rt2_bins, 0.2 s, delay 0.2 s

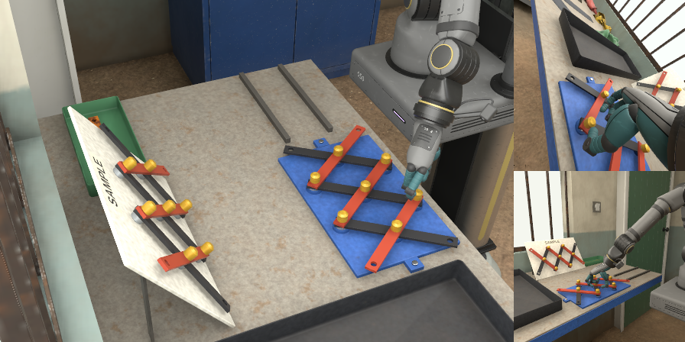R 316 370 46, 0 0 -100, 82 57 0, 20, tips 13 17 91, 14 62 91, 5 37 62. Base. Camera 907 1035 830, -31 -68 -66, -92 40 2

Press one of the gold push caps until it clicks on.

0 128 128 128 128 128 128 192 128 128 128 128 128 128 128 128 128 128 128 128
